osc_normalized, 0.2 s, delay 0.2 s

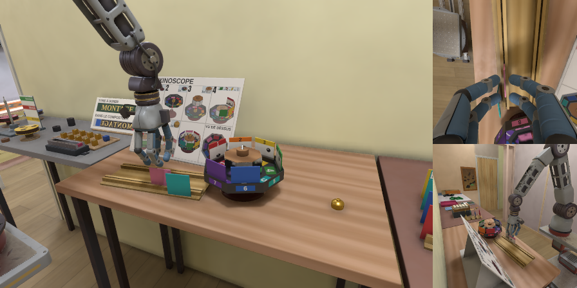R 671 -99 98, 0 -1 -100, 98 19 0, 14, tips 19 -15 146, 18 15 146, -18 15 146, -18 -15 146. Base. Camera 228 -565 380, 79 49 -37, 51 -86 -5

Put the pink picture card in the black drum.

[0.000, 0.000, 0.000, 0.000, 0.000, 0.000, 0.76, 0.000, 0.000, 0.000, 0.000, 0.000, 0.000, 0.000, 0.000, 0.000, 0.000, 0.000, 0.000, 0.000, 0.000, 0.000]
